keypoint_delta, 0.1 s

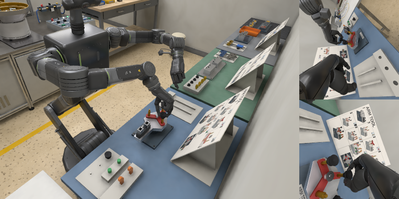R 111 623 663, -4 94 -35, 99 -1 -14, 11, tips 14 28 124, 16 65 125, 6 44 63, -10 43 56, -22 42 51. L 209 608 904, 39 91 -15, 36 0 93, 29, tips 15 -16 125, 15 -77 125, 7 -43 74, -10 -40 66, -22 -39 59. Base. Camera 1613, 5 63 78, 100 -7 0

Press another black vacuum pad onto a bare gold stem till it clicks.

R500506499509501499487501502t506532487i505468485m500500500r500500500l501500500 L501500499501500506498500497t500500500i500500499m500499500r500501500l500500500 B500500500
